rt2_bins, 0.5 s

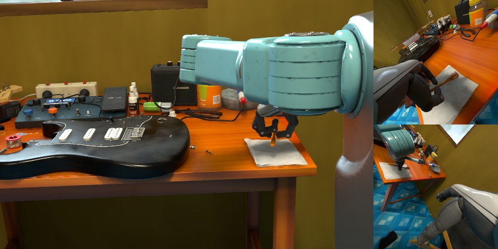R 520 -120 200, 0 0 -100, 91 42 0, 96, tips 15 -12 123, 21 106 124, 4 106 125. L 591 195 35, 21 -3 -98, -22 -98 -1, 2, tips 18 -34 106, 19 -57 108, 7 -43 65. Camera -482 396 453, 94 0 -33, -1 -100 -4

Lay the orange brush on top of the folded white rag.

0 128 128 128 128 128 128 0 128 128 128 128 128 128 128 128 128 127 128 105 128 128 128 255 128 128 128 128 128 128 128 128 128
